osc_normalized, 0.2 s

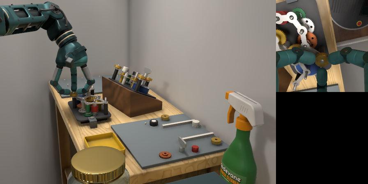R 268 200 65, 0 0 -100, -93 37 0, 24, tips 0 -21 136, 17 10 136, -17 10 136. Base. Camera 458 -701 379, 1 95 -32, 100 -1 1

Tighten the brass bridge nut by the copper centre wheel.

[-0.005, -0.005, -0.002, 0.001, -0.007, 0.677, 0.66, 0.000, 0.000, 0.000, 0.000, 0.000, 0.000, 0.000, 0.000, 0.000, 0.000, 0.000, 0.000]
